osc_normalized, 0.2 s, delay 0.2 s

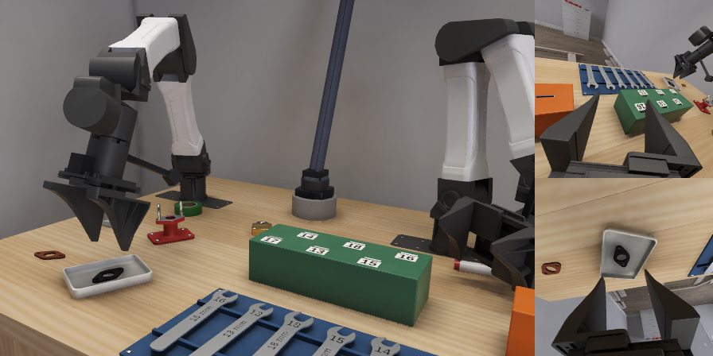R 467 -123 63, 36 0 -93, 1 100 0, 65. L 284 353 114, 88 -46 -15, -44 -89 14, 75. Camera 917 414 319, -84 -49 -23, -51 86 2

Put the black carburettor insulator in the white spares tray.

[-0.070, -0.001, 0.077, -0.003, 0.015, 0.007, -0.72, 0.000, 0.000, 0.000, 0.000, 0.000, 0.000, -1.00]
